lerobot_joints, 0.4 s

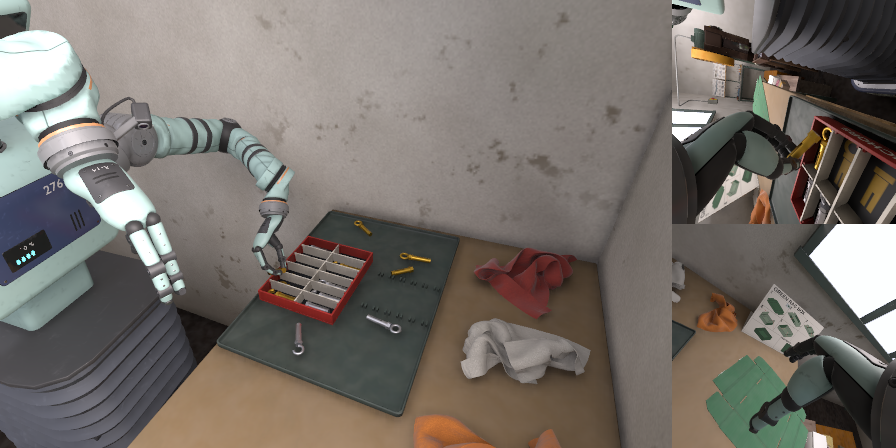R joints 140 57 -97 115 -118 109 -107, 436 -98 1183, 0 0 -100, 89 -45 0, 81, tips 13 -10 103, 18 89 104, 3 90 105. L joints 8 73 -15 126 113 -59 -70, 370 242 886, 47 -15 -87, 28 96 -1, 6, tips 12 -28 105, 20 -47 105, 6 -46 105. Torso joints 243. Camera 734 -326 1439, -30 77 -56, 94 34 -4
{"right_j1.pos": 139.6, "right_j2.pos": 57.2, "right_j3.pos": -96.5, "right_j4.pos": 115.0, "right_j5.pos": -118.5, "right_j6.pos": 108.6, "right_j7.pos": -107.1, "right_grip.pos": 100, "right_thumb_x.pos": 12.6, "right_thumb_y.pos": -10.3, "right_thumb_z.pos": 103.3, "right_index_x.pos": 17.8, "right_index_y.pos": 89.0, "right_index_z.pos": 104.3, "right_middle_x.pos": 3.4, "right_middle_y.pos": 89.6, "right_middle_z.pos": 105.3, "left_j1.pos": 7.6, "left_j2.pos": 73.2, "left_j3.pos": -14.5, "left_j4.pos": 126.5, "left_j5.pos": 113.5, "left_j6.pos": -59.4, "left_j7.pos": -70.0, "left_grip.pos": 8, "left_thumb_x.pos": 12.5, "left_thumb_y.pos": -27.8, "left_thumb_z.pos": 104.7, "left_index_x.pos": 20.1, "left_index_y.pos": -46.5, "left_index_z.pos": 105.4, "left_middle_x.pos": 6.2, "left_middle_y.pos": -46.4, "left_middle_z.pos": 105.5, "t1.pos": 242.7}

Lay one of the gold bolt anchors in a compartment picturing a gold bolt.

{"right_j1.pos": 139.6, "right_j2.pos": 57.2, "right_j3.pos": -96.6, "right_j4.pos": 114.9, "right_j5.pos": -118.5, "right_j6.pos": 108.5, "right_j7.pos": -107.1, "right_grip.pos": 100, "right_thumb_x.pos": 12.6, "right_thumb_y.pos": -10.3, "right_thumb_z.pos": 103.3, "right_index_x.pos": 17.8, "right_index_y.pos": 89.0, "right_index_z.pos": 104.3, "right_middle_x.pos": 3.4, "right_middle_y.pos": 89.6, "right_middle_z.pos": 105.3, "left_j1.pos": -13.6, "left_j2.pos": 65.9, "left_j3.pos": 2.8, "left_j4.pos": 126.9, "left_j5.pos": 109.6, "left_j6.pos": -48.8, "left_j7.pos": -89.1, "left_grip.pos": 0, "left_thumb_x.pos": 15.3, "left_thumb_y.pos": -48.5, "left_thumb_z.pos": 96.8, "left_index_x.pos": 18.0, "left_index_y.pos": -37.4, "left_index_z.pos": 101.6, "left_middle_x.pos": 4.7, "left_middle_y.pos": -36.2, "left_middle_z.pos": 100.2, "t1.pos": 242.5}
